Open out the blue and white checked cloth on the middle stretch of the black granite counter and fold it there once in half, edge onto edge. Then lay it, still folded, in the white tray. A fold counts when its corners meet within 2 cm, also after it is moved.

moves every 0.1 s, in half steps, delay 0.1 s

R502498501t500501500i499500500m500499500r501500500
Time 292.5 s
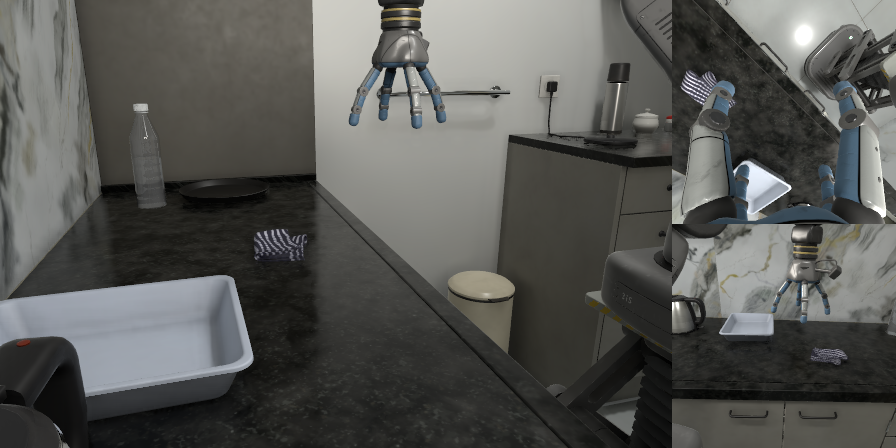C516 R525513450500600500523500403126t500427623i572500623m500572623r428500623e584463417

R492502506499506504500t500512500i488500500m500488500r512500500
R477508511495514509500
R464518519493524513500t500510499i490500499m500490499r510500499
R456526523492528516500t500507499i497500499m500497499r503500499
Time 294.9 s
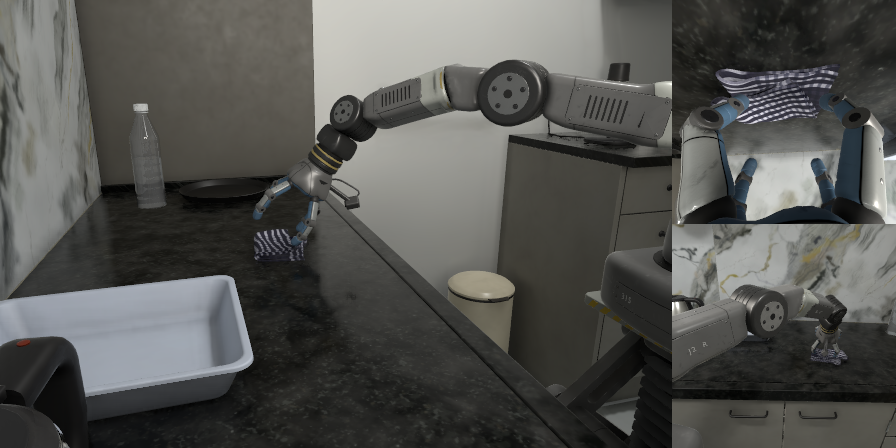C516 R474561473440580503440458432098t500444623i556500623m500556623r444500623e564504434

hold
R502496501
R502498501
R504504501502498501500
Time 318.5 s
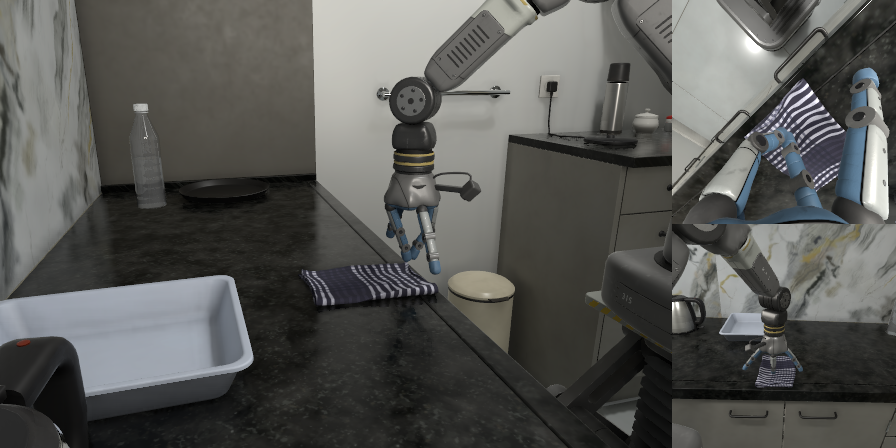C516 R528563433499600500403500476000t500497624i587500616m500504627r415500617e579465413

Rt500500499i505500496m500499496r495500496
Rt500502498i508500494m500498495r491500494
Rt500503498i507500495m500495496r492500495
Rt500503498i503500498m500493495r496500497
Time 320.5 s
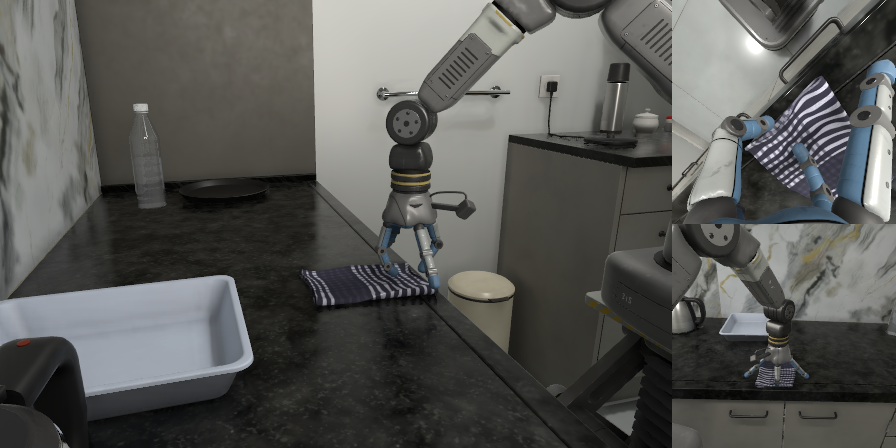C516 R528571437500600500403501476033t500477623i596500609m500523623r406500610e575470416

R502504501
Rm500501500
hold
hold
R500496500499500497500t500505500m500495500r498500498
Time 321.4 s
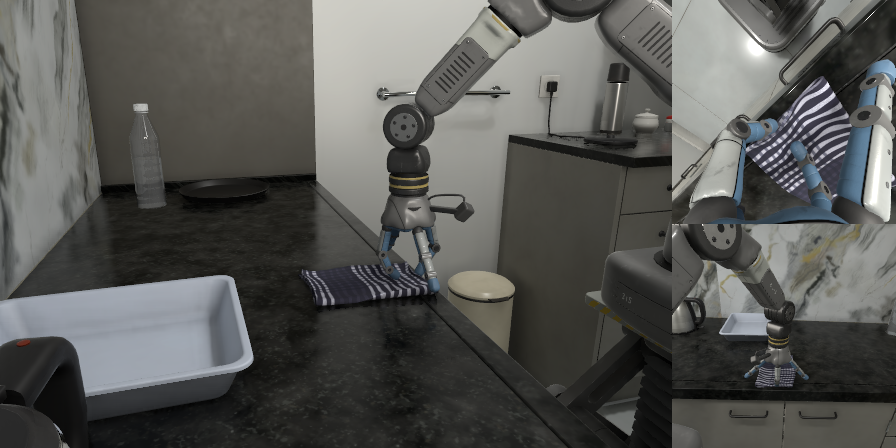C516 R528572436502600500403502476024t500482623i596500609m500519623r406500610e574471416

Rt500505500m500494500
Rt500505500m500494500
Rt500505500m500494500
Rt500505500m500494500
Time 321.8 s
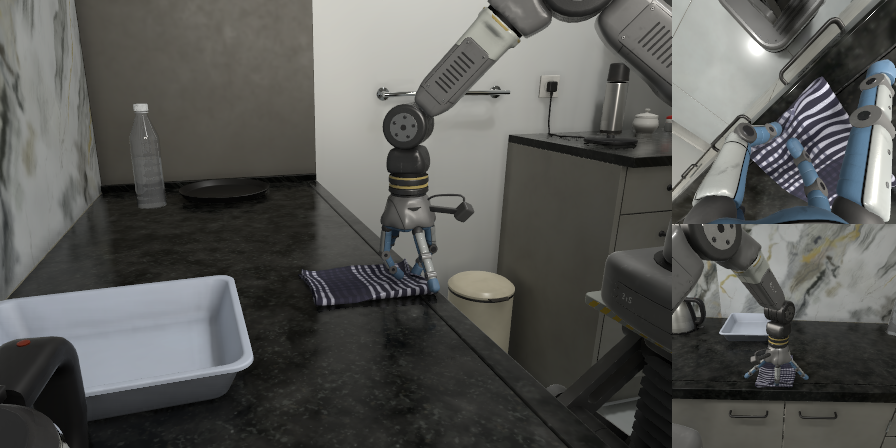C516 R528572436502600500403502476011t500488623i596500609m500513624r406500610e574471416

Rt500505500m500493499
Rt500505500m500493499
Rt500506500m500493501
Rt500506499m500492501
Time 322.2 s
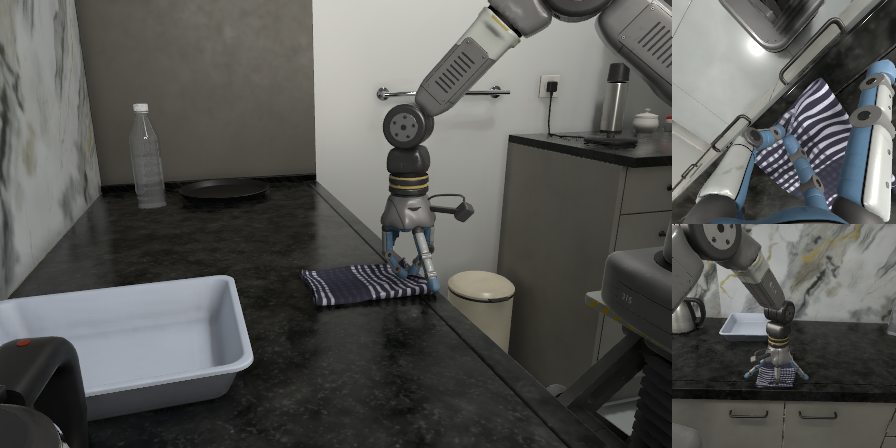C516 R528572436502600500403502476001t500493624i596500609m500508624r406500610e574471416

Rt500508499m500491500
Rt500507496m500490496r498500498
Rt500512493i498500501m500482492r500500499
Rt500517490i495500504m500475486r503500502
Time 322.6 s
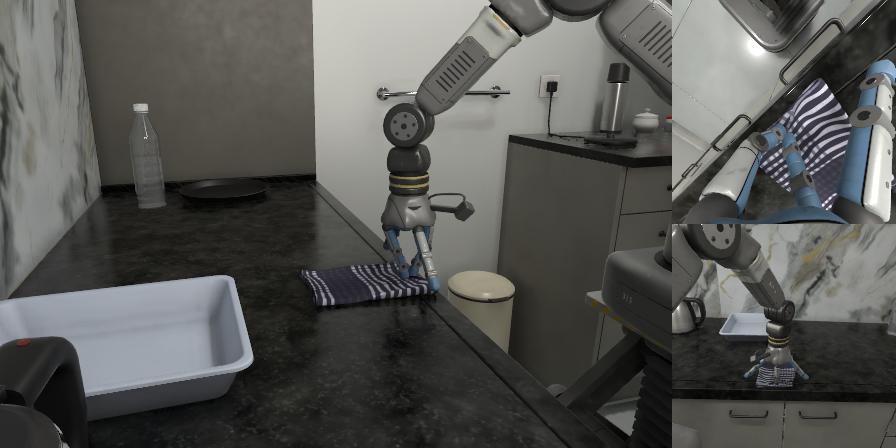C516 R528572436502600500403502476000t500494626i596500609m500504627r406500611e574471416

Rt500516491i495500504m500477487r505500504
Ri495500504r504500503
Ri495500504r503500502
Ri494500504r502500501
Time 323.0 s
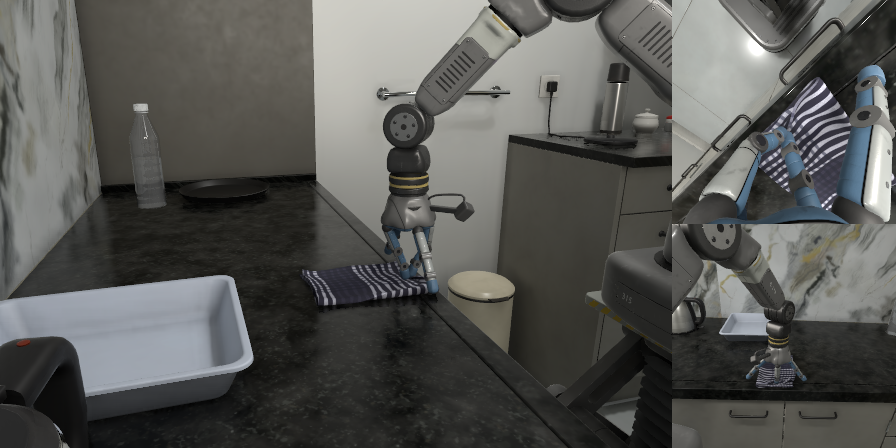C516 R528572436502600500403502476000t500496624i590500613m500503627r413500616e574471416

R500494500i494500504
R501486498i494500504r499500499
R499470491i494500503
R500456481498500499500i495500503r497500498
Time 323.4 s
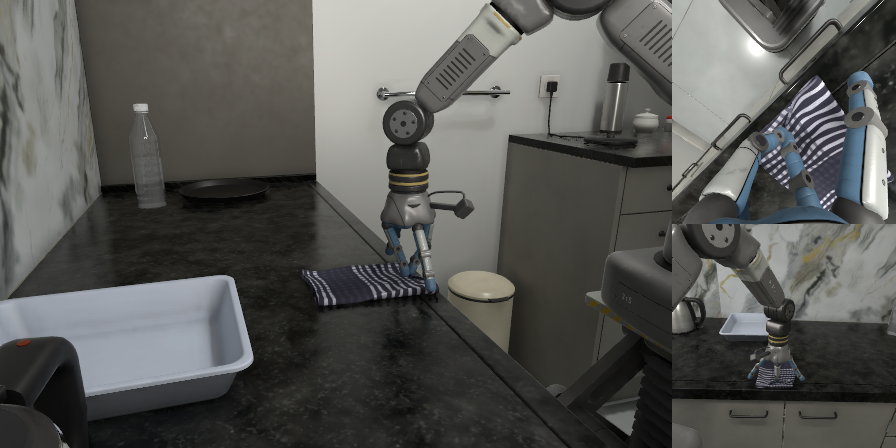C516 R528570436502600500403502476000t500496624i584500618m500503627r419500620e575470416

R501454473i496500502m500476486
R500456468499500502500i496500502
R501462466501500504500
R503468467t500501499i501500499m500497498r494500496
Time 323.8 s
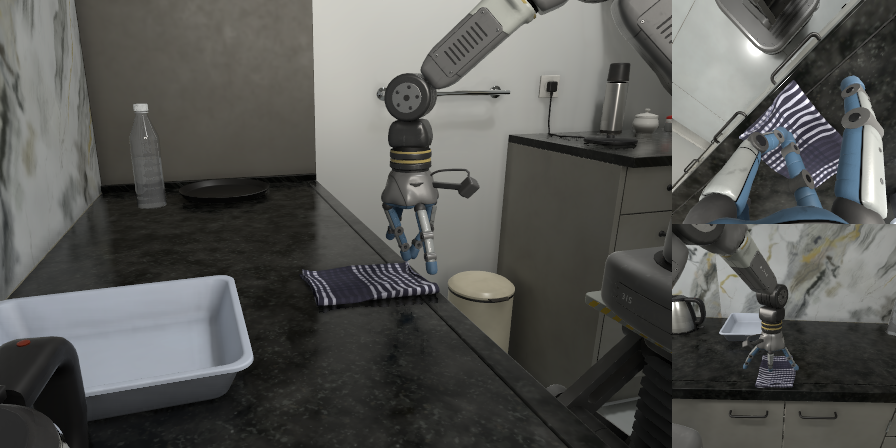C516 R527561430501600500403501476000t500496624i578500621m500503627r419500620e579465412

R503482480499500502500i509500495m500499496r490500493
R502492494i513500492r489500492
R502498501i513500491m500498496r490500492
Rt500502498i509500493m500495496
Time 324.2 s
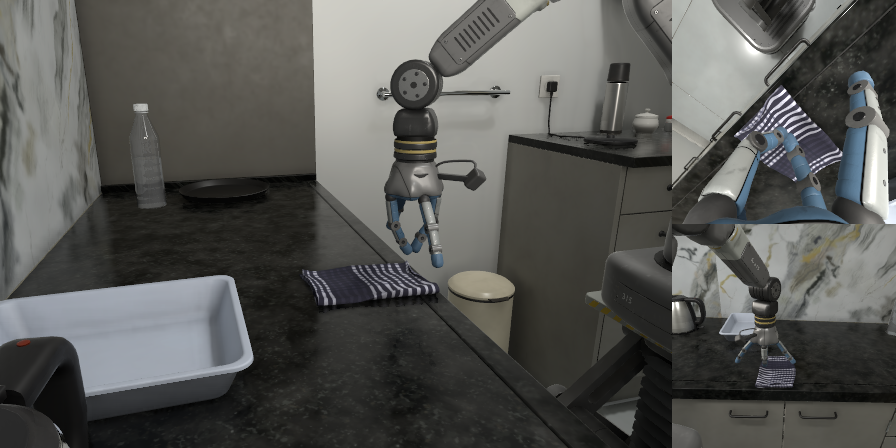C516 R528558426500600500403500476000t500496624i587500616m500507626r410500614e581463409

Ri506500496
Rt500502499m500493497
Rt500503499i500500501m500492496
Ri498500502r498500498
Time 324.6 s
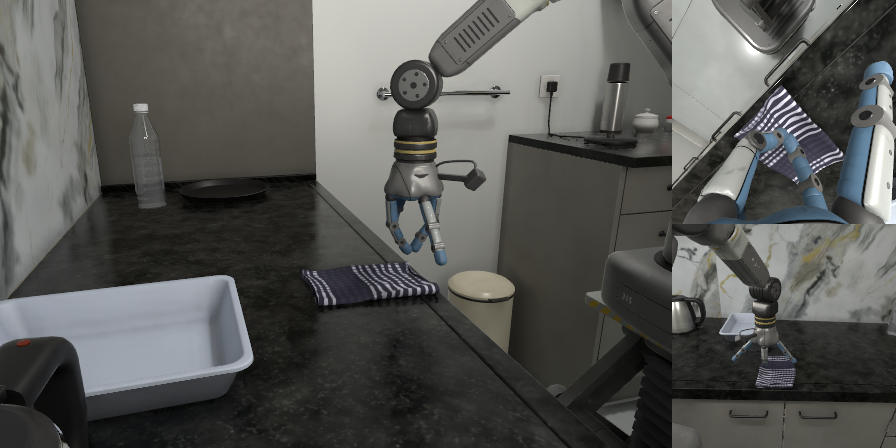C516 R528558426500600500403500476000t500497623i595500610m500507625r409500613e581463409

Rt500502499i499500501m500493496
Rt500501499m500494497
Ri501500499r497500497
Rm500494496
Rt500502498m500493496
Ri501500499r497500497
Rt500503498i500500499m500492496r498500498
R502500507499496502500t500501499i501500499m500494496
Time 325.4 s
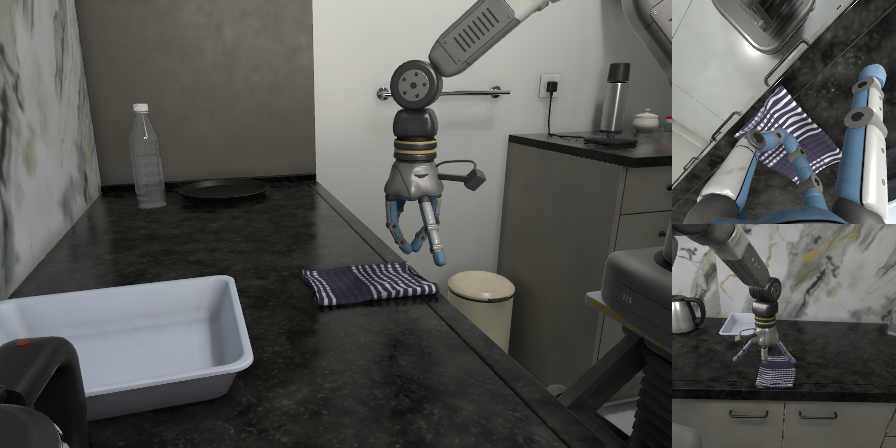C516 R528558426500600500403500475000t500497622i592500612m500506625r410500614e581463409

R502506520496484505500t500492501i503500497m500504499r496500496
R502510530495474507500t500479501i506500495m500518499r494500495
R501512534495470507500t500476501m500524500r495500496
R501512534495468509500t500481500m500520500
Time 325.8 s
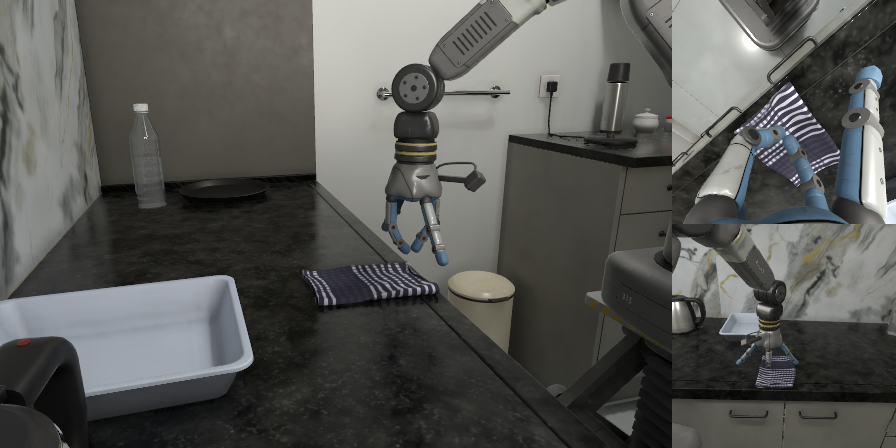C516 R528559430497600498406497465007t500489623i591500613m500510623r410500614e581463412

R501512532495468509500r497500497
R501510532495470509500t500497500r497500497
R501510534495470509500r497500497
R501512534495470507500r498500498
